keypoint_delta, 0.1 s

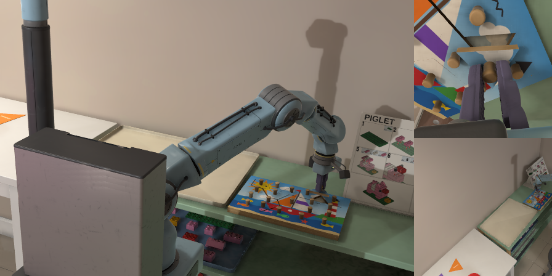R 411 790 1517, 1 100 -1, 71 0 71, 13. Base. Camera 859, 3 39 92, 100 -7 0

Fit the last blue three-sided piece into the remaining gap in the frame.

R503502499504501503497501498 B500500500
